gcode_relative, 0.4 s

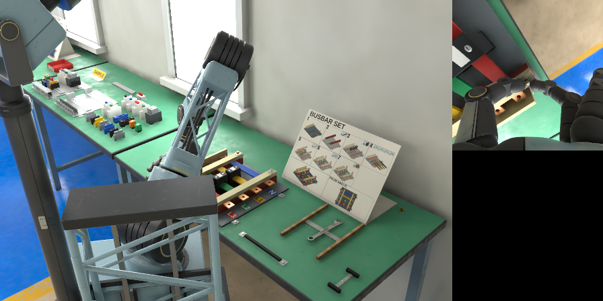R 674 -74 70, 2 21 -98, 5 98 21, 7, tips 0 -16 158, 30 123 158, 0 14 161, -30 123 158. Base. Camera -882 -93 1066, 86 -9 -49, -13 -99 -4

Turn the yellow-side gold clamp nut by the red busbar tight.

G91 G1 X0.2 Y0.1 Z-0.3 A0.2 B0.4 C-21.2 S0.0
M100 (thumb) 0.0 -0.7 -0.9
M100 (index) 0.0 -3.7 3.3
M100 (middle) 0.0 -4.2 -2.5
M100 (ring) 0.0 -5.5 4.4
